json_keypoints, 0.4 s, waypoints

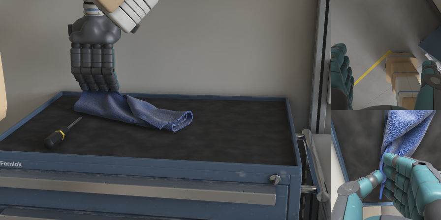R 525 -579 81, -1 1 -100, -67 74 1, 0, tips 0 -17 180, 43 5 184, 14 5 184, -14 5 184, -43 5 184. L 653 241 98, 0 0 -100, 0 -100 0, 156, tips 0 97 180, 43 -93 183, 14 -93 183, -14 -93 183, -43 -93 183. Camera -586 -41 407, 79 -53 -32, -56 -82 -3
{"right": {"points": [526.3, -579.9, 201.5, 531.7, -586.7, 81.4, 518.2, -571.9, 81.6], "thumb": [0.0, -17.3, 180.2], "index": [42.7, 5.2, 183.6], "middle": [14.2, 5.3, 183.6], "ring": [-14.2, 5.3, 183.6], "little": [-42.7, 5.1, 183.5]}, "left": {"points": [652.8, 240.8, 217.7, 652.6, 152.9, 97.5, 652.6, 329.3, 98.0], "thumb": [0.0, 96.6, 180.2], "index": [42.7, -93.4, 183.4], "middle": [14.2, -93.4, 183.4], "ring": [-14.2, -93.4, 183.4], "little": [-42.7, -93.4, 183.4]}}

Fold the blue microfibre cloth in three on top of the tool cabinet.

{"right": {"points": [538.8, -591.6, 170.4, 544.9, -599.5, 50.4, 531.2, -584.8, 50.4], "thumb": [0.0, 12.5, 164.8], "index": [42.7, -7.8, 177.1], "middle": [14.2, -7.8, 177.1], "ring": [-14.2, -7.7, 177.2], "little": [-42.7, -7.8, 177.1]}, "left": {"points": [653.1, 240.7, 217.6, 652.8, 152.8, 97.3, 652.8, 329.2, 97.8]}}
